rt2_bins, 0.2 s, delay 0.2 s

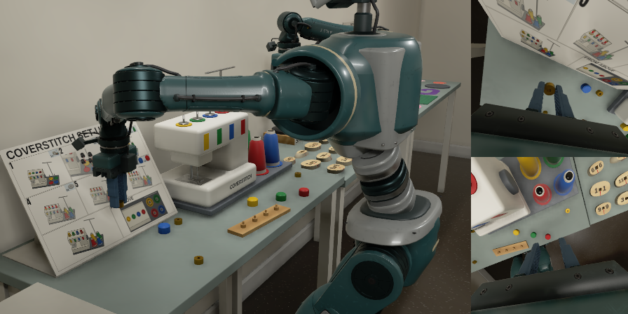R 361 -322 299, 1 0 -100, -18 -98 0, 38. L 479 301 135, 0 0 -100, 17 -99 0, 21. Base. Camera -363 1148 599, 50 -81 -30, -85 -53 0

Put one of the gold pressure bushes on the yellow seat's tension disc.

0 128 128 128 128 128 128 168 133 97 147 128 128 124 222 128 128 128
